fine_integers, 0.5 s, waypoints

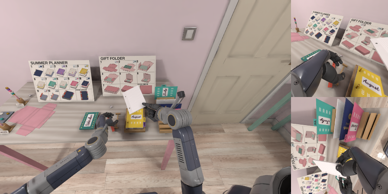R 525 -37 200, 64 76 -10, 30 -37 -88, 0, tips 14 41 124, 22 54 125, 4 53 124, -10 43 56, -22 42 51. L 533 148 83, 60 -48 -65, -70 -70 -13, 29, tips 15 -25 124, 24 -69 125, 6 -69 125, -10 -40 66, -21 -39 59. Base. Camera 114 -6 665, 71 -6 -70, -8 -100 0
52510,-3721,20008,-17394,1873,-8841,0,1396,4063,12367,2168,5413,12491,426,5288,12442,-1031,4279,5616,-2194,4173,5077,53273,14753,8303,24362,-11053,12016,2945,1479,-2460,12413,2403,-6883,12493,585,-6926,12462,-1002,-4019,6594,-2107,-3927,5948,0,0,0

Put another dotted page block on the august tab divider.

49938,-1013,12648,-16165,5536,-8578,0,1618,6966,10963,1980,3965,11835,510,3914,11674,-1044,4306,5606,-2156,4171,5070,53264,14751,8308,24365,-11076,11994,2949,1476,-2470,12428,2409,-6902,12498,582,-6945,12469,-1006,-4020,6579,-2117,-3933,5940,0,4,3
